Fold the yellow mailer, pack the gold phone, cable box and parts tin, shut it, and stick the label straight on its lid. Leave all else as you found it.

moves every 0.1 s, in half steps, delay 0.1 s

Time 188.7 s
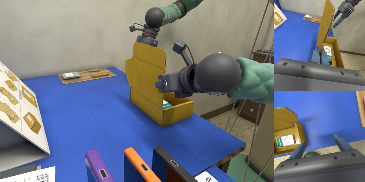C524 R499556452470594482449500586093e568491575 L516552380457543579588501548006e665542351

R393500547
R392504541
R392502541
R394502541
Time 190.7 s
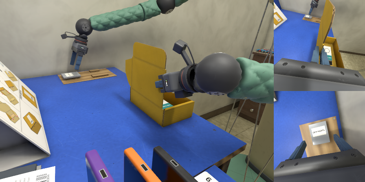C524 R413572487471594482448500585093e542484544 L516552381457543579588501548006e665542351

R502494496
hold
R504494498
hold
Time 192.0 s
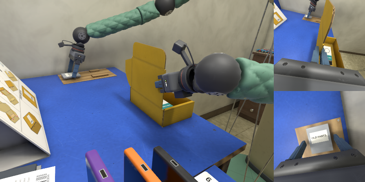C524 R409582485471594482448500585093e540487531 L516552380457543580588501547006e665542351

hold
R502494498500500502496
hold
hold
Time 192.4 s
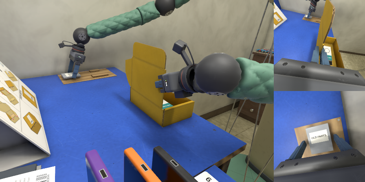C524 R409583485471594482448500585092e540487531 L516552381457543580588501548006e665542351

R504494500500502500496
hold
R504494498500500500496
hold
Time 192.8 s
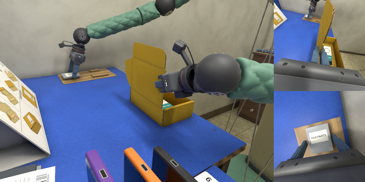C524 R409583485471594482448500586081e540487531 L516552381457543580588501547006e665542351

R504494498500500500496
hold
R504494500500500500496
hold
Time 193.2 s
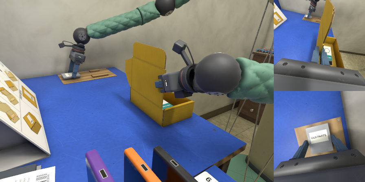C524 R409583485471594482448500586075e540487531 L516552381457543580588501547006e665542351

R504494500500500500496
hold
R504494498500500500496
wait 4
R504492500
hold
hold
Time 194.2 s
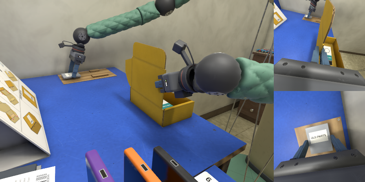C524 R409583485471594482448500585074e540487531 L516552381457543580588501547006e665542351

hold
R516450495
R533408487
R560396481e517480580
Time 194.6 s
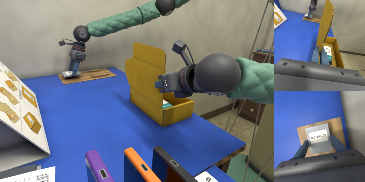C524 R411577484471594482448500586074e541487534 L515552380457543580588500547006e665542351

R583420467e522488572
R596442462500500500500
R606458457
R610474453
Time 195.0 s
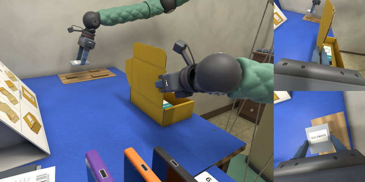C524 R428562477470594483449499586074e547484554 L516552381457543579588501548006e665542351

R612488454
R614496454
R616496456
R614498454e524512518
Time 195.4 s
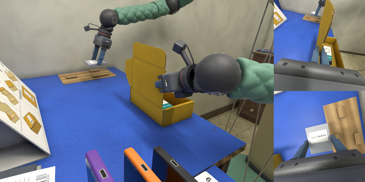C524 R450560468470594483449500586074e555485565 L516552380457543580588500547006e665542351

R614498456
R612498454500502500500
R614498454
R612498456
